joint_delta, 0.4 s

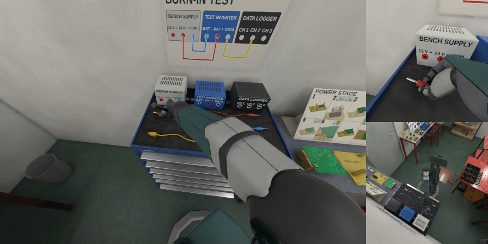R joints -79 24 95 11 52, 150 668 976, -40 45 -80, 76 65 -1, 2, tips 15 35 124, 16 60 125, 6 45 64. Torso joints 493. Base. Head 55 50. Camera -16 237 1440, 37 53 -77, 82 -57 0

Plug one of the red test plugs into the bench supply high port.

R505482479578647498t501506498i501494498m500500500 B500500500 E499500
